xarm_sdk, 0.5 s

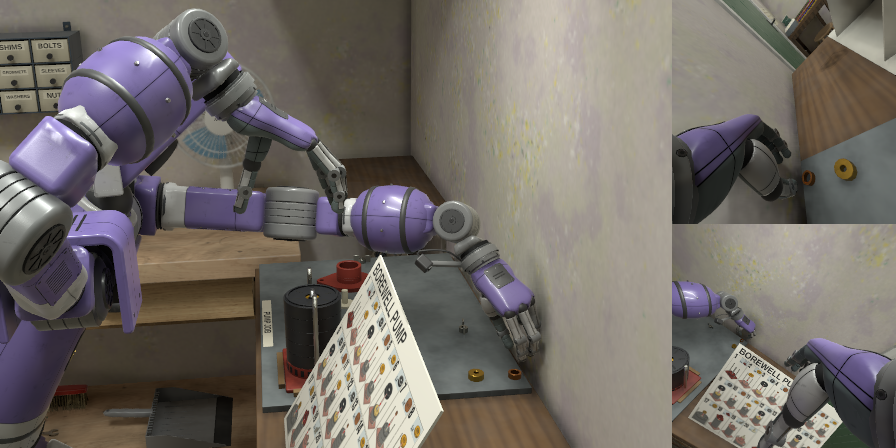R 378 -243 393, 0 0 -100, 100 0 0, 96, tips 15 -12 123, 21 106 124, 4 106 125, -13 107 122. L 741 -58 69, 30 -1 -95, -30 95 -10, 31, tips 15 -24 124, 24 -70 125, 6 -70 125, -10 -40 66. Base. Camera 344 -1233 707, 9 94 -33, 99 -10 -3
right.set_servo_cartesian([378.5, -243.2, 393.0, 180.0, 0.0, 89.9])
right.set_gripper_position(850)
right.move_thumb(14.9, -12.0, 123.1)
right.move_index(21.1, 105.6, 124.2)
right.move_middle(3.9, 106.3, 125.3)
right.move_ring(-12.5, 106.7, 121.6)
left.set_servo_cartesian([741.3, -57.8, 69.3, -173.7, 16.4, -160.7])
left.set_gripper_position(277)
left.move_thumb(15.0, -23.6, 124.5)
left.move_index(23.5, -70.0, 125.5)
left.move_middle(6.5, -69.7, 125.1)
left.move_ring(-10.0, -39.9, 65.9)
base.move(0.0, 0.0, 0.0)

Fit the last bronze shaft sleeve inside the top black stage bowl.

right.set_servo_cartesian([378.6, -243.0, 393.3, 180.0, -0.1, 90.0])
left.set_servo_cartesian([743.4, -56.9, 60.8, -173.8, 16.8, -160.5])
left.set_gripper_position(274)
left.move_thumb(14.9, -23.9, 124.4)
left.move_index(23.5, -70.1, 125.4)
left.move_middle(6.5, -69.6, 125.2)
left.move_ring(-9.9, -40.0, 66.1)
base.move(0.0, 0.1, 0.0)
